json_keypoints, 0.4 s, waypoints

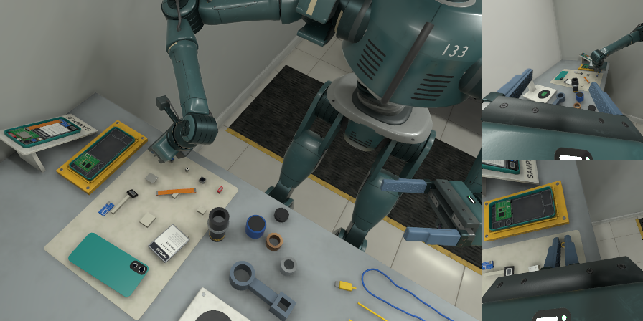R 403 -427 30, 0 -63 -78, -100 1 0, 10. L 402 102 277, 49 -87 -7, -83 -44 -36, 110. Base. Camera 808 -13 773, -54 -24 -81, -53 84 11
{"right": {"points": [403.9, -351.0, 122.8, 418.2, -426.7, 29.7, 388.6, -426.5, 29.7]}, "left": {"points": [343.7, 206.7, 285.1, 348.8, 74.1, 253.4, 456.1, 130.8, 299.9]}, "base": [0.0, 0.0, 0.000]}

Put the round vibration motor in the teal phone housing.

{"right": {"points": [450.4, -381.9, 145.6, 464.4, -457.6, 52.4, 435.4, -457.4, 52.4]}, "left": {"points": [343.7, 206.8, 285.1, 348.8, 74.2, 253.4, 456.1, 130.9, 299.9]}, "base": [-0.1, -0.2, 0.000]}
